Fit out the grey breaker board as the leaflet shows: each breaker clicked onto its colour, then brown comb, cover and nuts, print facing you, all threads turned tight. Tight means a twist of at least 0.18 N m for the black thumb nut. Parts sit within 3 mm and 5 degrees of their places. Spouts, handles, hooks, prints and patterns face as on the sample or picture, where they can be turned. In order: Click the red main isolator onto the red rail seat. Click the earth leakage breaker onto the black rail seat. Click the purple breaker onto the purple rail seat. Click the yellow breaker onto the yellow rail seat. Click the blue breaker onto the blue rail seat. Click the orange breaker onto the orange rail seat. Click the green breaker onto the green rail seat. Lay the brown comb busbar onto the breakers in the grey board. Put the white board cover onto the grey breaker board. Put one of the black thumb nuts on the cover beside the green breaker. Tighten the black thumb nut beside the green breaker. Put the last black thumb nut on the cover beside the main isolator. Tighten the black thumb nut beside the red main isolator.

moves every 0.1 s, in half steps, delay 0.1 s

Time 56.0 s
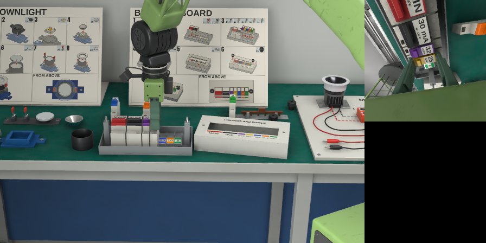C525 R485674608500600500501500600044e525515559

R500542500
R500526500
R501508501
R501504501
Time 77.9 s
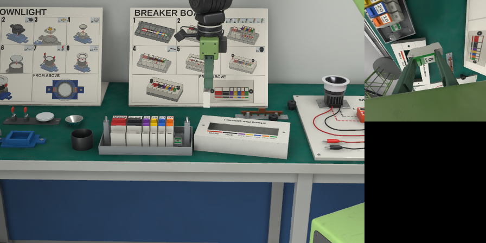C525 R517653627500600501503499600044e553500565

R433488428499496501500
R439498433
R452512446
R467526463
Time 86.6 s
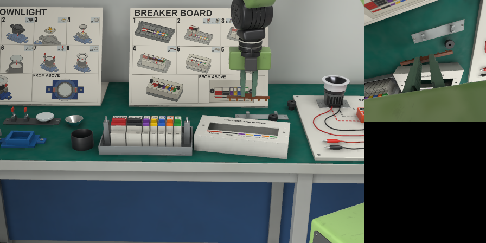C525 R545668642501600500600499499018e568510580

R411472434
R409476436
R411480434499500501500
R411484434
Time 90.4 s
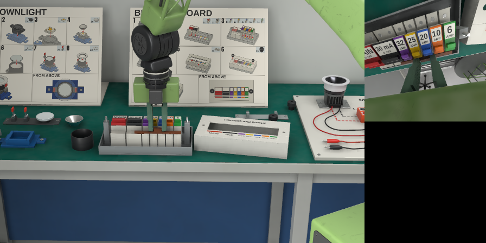C525 R486674599501600500600499500028e525511555

R510452504500494500500
R533454512500478500500
R557460521500460500500
R578472531500446500500
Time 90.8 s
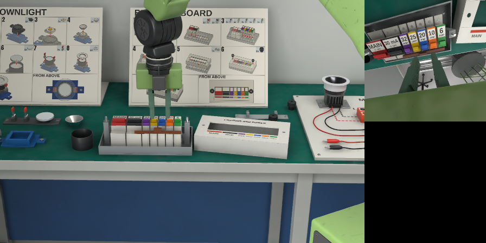C525 R489664600500600500600499508028e529504552

R591480535500438500500
R597490535500434500500
R596498536500434500500
R594504535500434500500
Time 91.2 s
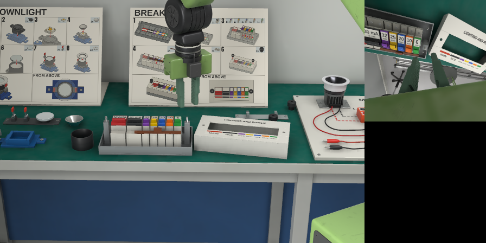C525 R508660607500600500587500550028e543498557

R594508535500434500500
R594514535501434499500
R593520536501434499500
R583528532500442497500
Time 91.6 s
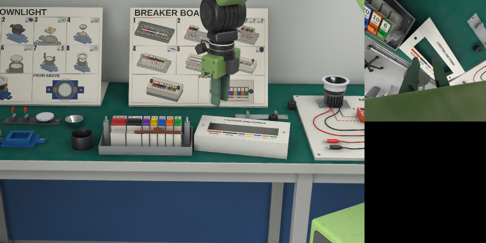C525 R528661615499600501553500585028e556497564

R570536525499452499500
R543542516500468500500
R520540508500486500500
R504526501501496499500
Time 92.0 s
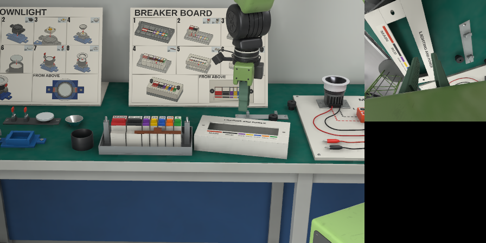C525 R543669620500600500520500598028e564502572

R501514501
R501504499
hold
R500500500
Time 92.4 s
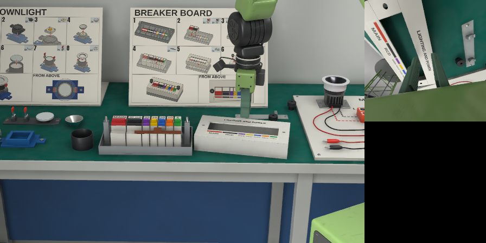C525 R544672620500600501518499598028e563505574

hold
R500502500500500500522
R500508500
R500516500
R499522501
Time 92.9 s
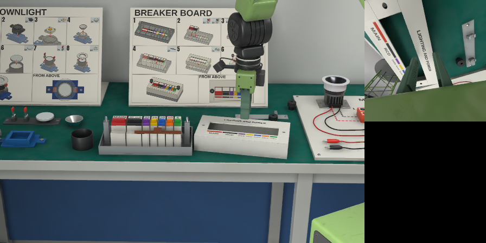C525 R544673620500600501518499598040e563505575

R499522501
R500518500
R501514499
R500508500
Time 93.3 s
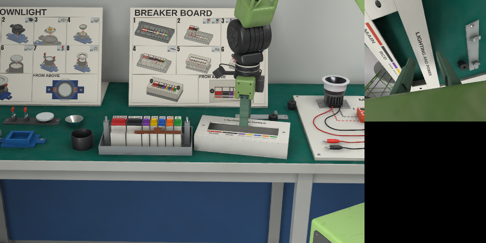C525 R544678620500600501518499598050e562509577

hold
hold
R500500500499500501477
hold
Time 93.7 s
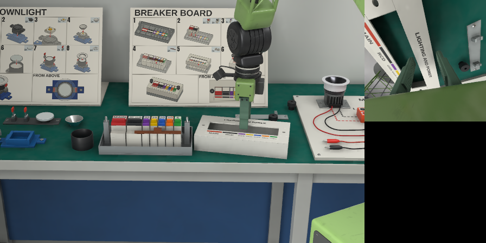C525 R544679620500600501518499598050e562509577

hold
hold
hold
hold
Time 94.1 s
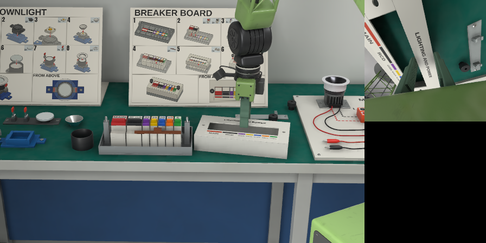C525 R544679620500600500518500598038e562510577

R500498500
R500486500
R501468499
R501444499
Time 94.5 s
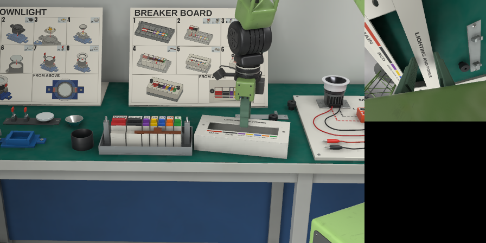C525 R544678621500600500518500598038e563509577

R500424500
R492418500
R482424499499498499500
R455436498499496499500
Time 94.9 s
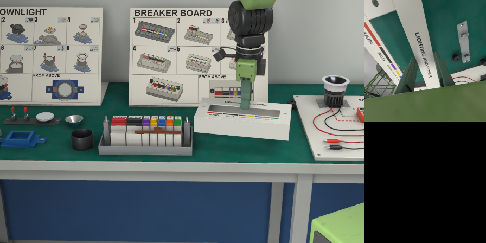C525 R543663620499600500518500598038e565498570

R426442499500494500500
R405456498500492500500
R397470498500492500500
R392482497500492500500
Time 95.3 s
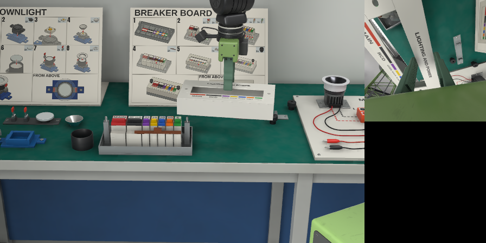C525 R529651620500600500514500599038e559493562

R390488494499492501500
R390496497499492501500
R390502497500492500500
R392512497501492501500
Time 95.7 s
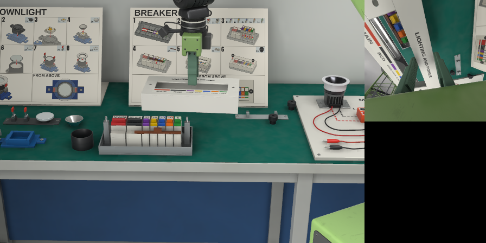C525 R506648619500600500508500600038e546496558

R395518497500492503500
R412528496499492501500
R431536497500494500500
R460546498
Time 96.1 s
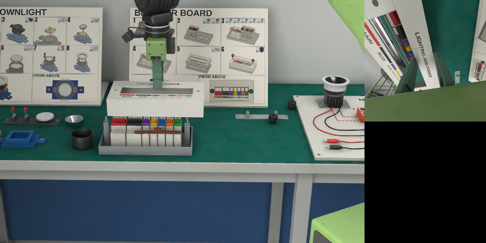C525 R484652619500600500502500600038e533505556

R483554500
R497554500499498501500
R500546500
R501530499
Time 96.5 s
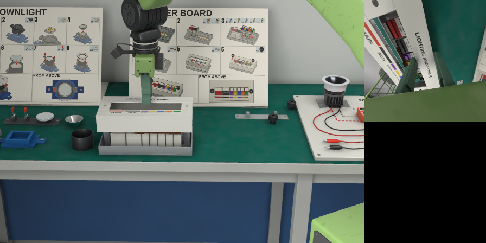C525 R478663619500600500500500600038e527514559

R501514499
hold
R501500501
hold
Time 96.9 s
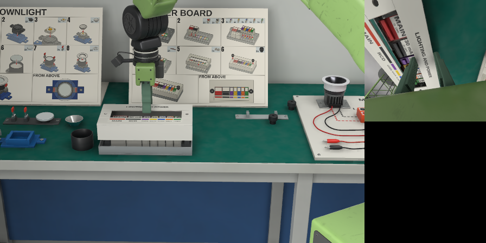C525 R478668619500600500500500600038e526516560

hold
R500502500
R500504500
R501506501
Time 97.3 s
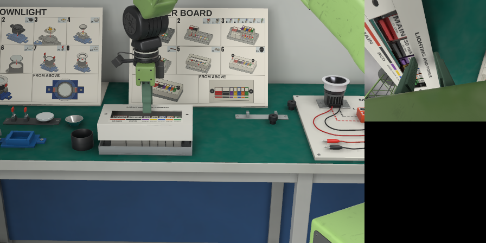C525 R478668619500600500500500600038e526517561

R500506500
R500508500
R500508500
R500504500
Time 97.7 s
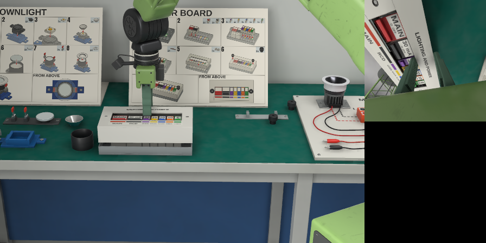C525 R478670619500600500500500600038e525518561

R500502500
hold
hold
hold
R500498500500500500510
